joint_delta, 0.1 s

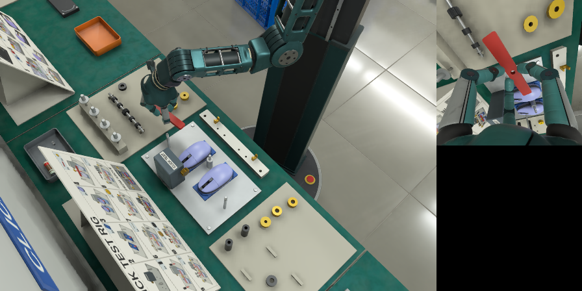R joints 41 1 97 -20 -63 -150, 331 -263 93, -2 0 -100, -37 93 1, 24, tips 0 -18 150, 22 12 152, -15 8 151. Torso joints 838. Base. Camera 819 212 1051, -44 -25 -86, -54 84 3

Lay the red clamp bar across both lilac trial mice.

R401473540436433615485t500503499i487492494m509494495 B500500500
